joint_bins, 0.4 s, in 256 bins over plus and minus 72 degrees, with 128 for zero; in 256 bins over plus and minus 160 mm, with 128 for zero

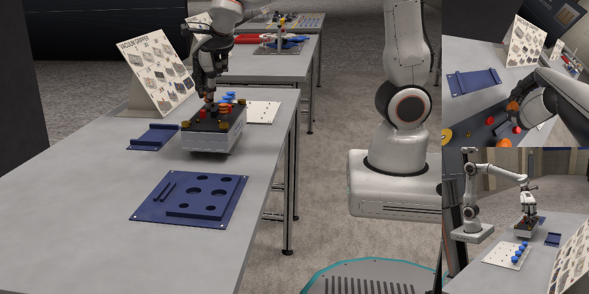R joints -11 1 106 -60 73 63, 598 -14 144, 1 -2 -100, 56 -83 2, 18, tips 22 45 176, 34 83 178, 9 85 178, -15 61 79, -31 60 72. Torso joints 374. Base. Camera 252 1203 468, 23 -90 -37, -97 -23 -4

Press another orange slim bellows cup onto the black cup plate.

128 129 131 128 124 133 6 128 128 128 128 128 128 128 128 128 128 128 128 128 128 128 128 128 128 128
